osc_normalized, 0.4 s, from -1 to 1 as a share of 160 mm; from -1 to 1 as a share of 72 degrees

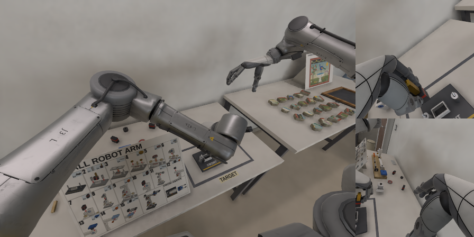R 619 -429 352, -9 25 -96, 49 85 17, 104, tips 9 -10 133, 25 112 135, 6 113 135, -11 113 131. L 485 -242 154, 2 -3 -100, -99 -13 -2, 14, tips 16 -36 134, 25 -66 135, 6 -66 135, -11 -47 60. Base. Camera 138 -22 635, 74 -15 -66, -20 -98 0

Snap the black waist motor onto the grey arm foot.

[0.001, 0.002, 0.000, 0.000, 0.000, 0.000, -1.00, 0.000, 0.000, 0.000, 0.000, 0.000, 0.000, 0.000, 0.000, 0.000, 0.000, 0.000, 0.000, -0.047, -0.067, -0.308, -0.002, 0.003, 0.061, 1.00, -0.006, 0.000, 0.000, 0.000, 0.000, 0.000, 0.000, 0.000, 0.000, 0.000, 0.000, 0.000, 0.000, 0.000, 0.000]
